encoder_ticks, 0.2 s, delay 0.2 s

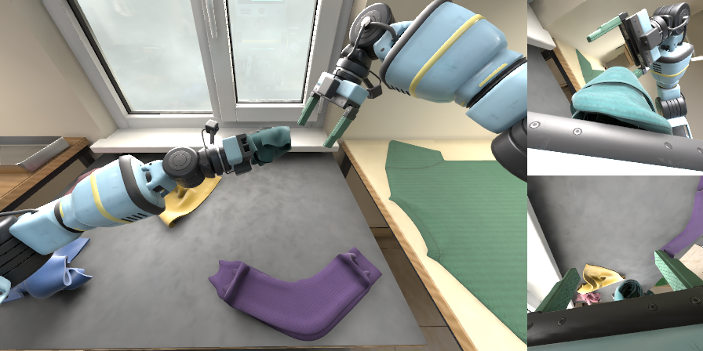R joints 139 21 -89 50 -58 97 103, 643 -130 390, -16 40 -90, -93 -37 0, 108. L joints 102 35 -71 102 139 -9 163, 592 -32 387, 33 -94 9, -64 -15 76, 4. Torso joints 257. Base. Head 0 43. Camera 241 0 610, 73 0 -68, 0 -100 0
3629,2282,1031,2622,1384,3148,3219,108,3208,2447,1244,3212,3633,1951,3899,4,257,0,0,2048,2047,2537

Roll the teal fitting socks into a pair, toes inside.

3629,2282,1031,2622,1384,3148,3219,108,3191,2445,1242,3205,3710,1951,3987,0,257,0,0,2048,2048,2538
